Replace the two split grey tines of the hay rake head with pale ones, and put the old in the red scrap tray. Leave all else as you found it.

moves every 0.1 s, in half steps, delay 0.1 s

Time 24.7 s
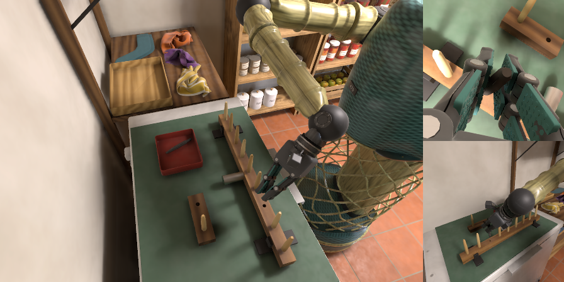C549 R537642330445575463444500583013e535581465

R431470554514500478500
R417494563518498476500
R416504564518498476500
R418508565518498476500
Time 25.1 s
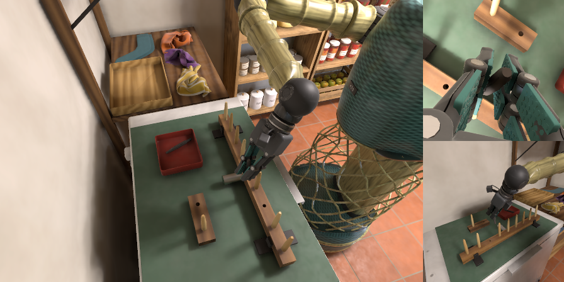C549 R522636342458586472443499582013e534578477

R418508565518498476500
R417508566519498475500e496522529
R418506565519498475500
R418508565518498476500
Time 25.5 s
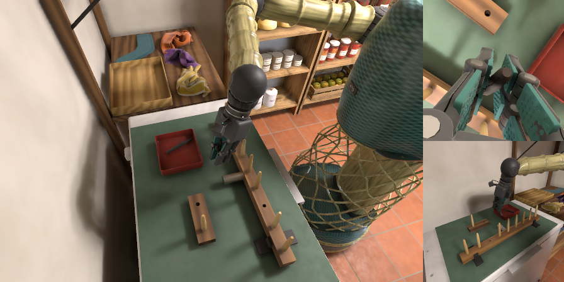C549 R504638356476596483442499581013e533582485

R417508563518500476500
R418510565518498476500
R422514563519498475500
R429530555519498478500
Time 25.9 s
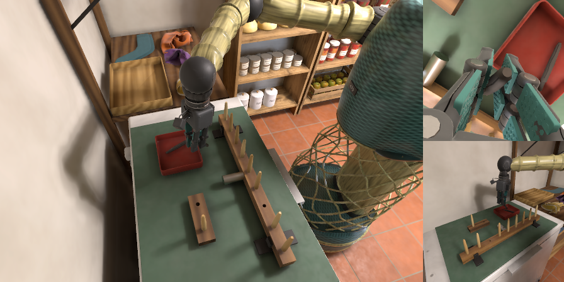C549 R486640371495600496440501580013e532585486

R439548546518498480500
R454566536515498483500
R467572527513500487500
R480562516509500492500
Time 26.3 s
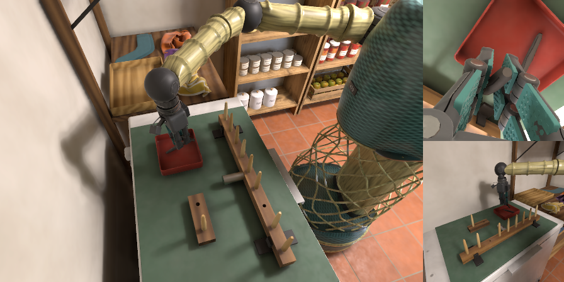C549 R474651380511599507439501579013e531591479

R487540509507500496500
R496520505
R500506500
hold
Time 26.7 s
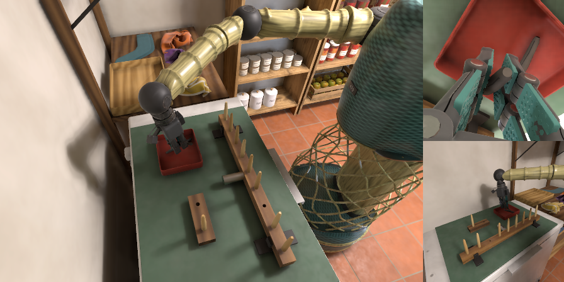C549 R471659382515598511439500580013e531597475

hold
hold
hold
R501514502
R501530502e496524498
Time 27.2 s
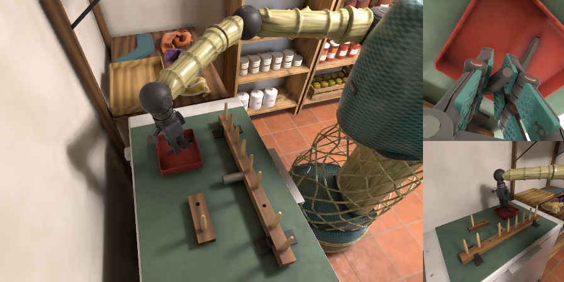C549 R471659382514598511439500580013e531597475

R500540500
R500540500
R500528500
R500514500500500500517
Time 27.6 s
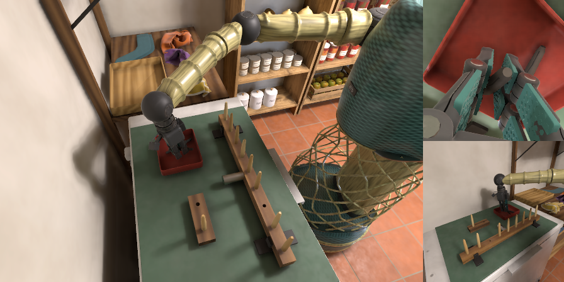C549 R471667382515598511439500580013e531601475

hold
hold
hold
hold
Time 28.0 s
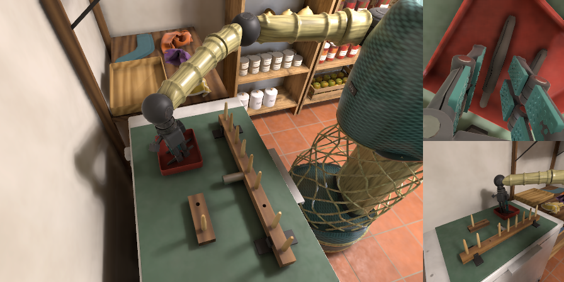C549 R471668382515598511439500580030e531603475

hold
hold
hold
hold
R502482499498500504500
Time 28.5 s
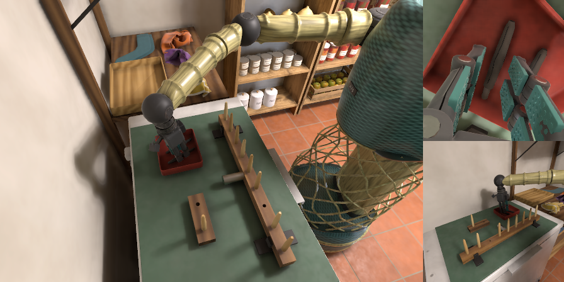C549 R471668382515598511439500580030e531602475

R502462499496500508503
R501432497490500514500
R503414491485502520505
R515416468481502525500
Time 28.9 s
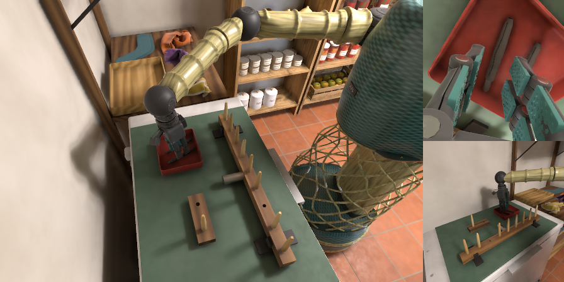C549 R471660382509599507439499579033e531598480

R531436445479502526500
R541462421480502528500e502480511
R547482413480502528503e499494496
R551492408479502526500
